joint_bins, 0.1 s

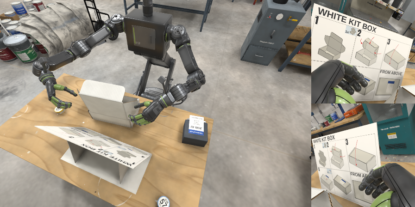R joints 75 24 -41 39 104 -69 9, 679 -136 196, -22 84 -49, 97 23 -4, 42, tips 15 18 124, 21 75 125, 4 76 125, -12 76 121, -27 78 110. L joints 55 38 -27 79 84 -60 40, 634 189 199, 4 -87 -50, -100 -6 3, 42, tips 15 -19 124, 21 -75 125, 4 -75 126, -12 -76 121, -27 -78 109. Torso joints 336. Base. Camera 974 425 767, -58 -22 -78, -37 93 1

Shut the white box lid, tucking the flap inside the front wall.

128 128 128 128 128 128 128 112 128 128 128 128 128 128 128 128 128 128 128 128 128 128 128 128 128 128 128 128 128 128 111 128 128 128 128 128 128 128 128 128 128 128 128 128 128 128 128 128 128 128
